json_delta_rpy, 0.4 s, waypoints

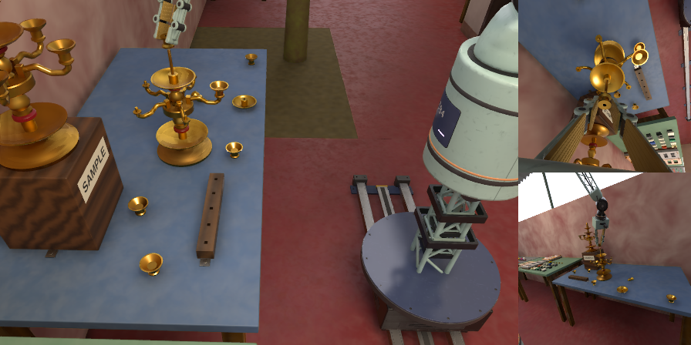R 865 -60 376, 29 40 -87, -81 58 0, 30. Base. Camera 595 912 784, 3 -74 -67, -100 -4 0

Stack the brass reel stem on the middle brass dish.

{"arm": {"position": {"x": 0.0, "y": 0.0, "z": -12.0}, "rotation": {"roll": 0.2, "pitch": -0.1, "yaw": -0.2}, "grip": 0.00}, "base": {"forward": 0.0, "left": 0.3, "turn_left": 0.0}}
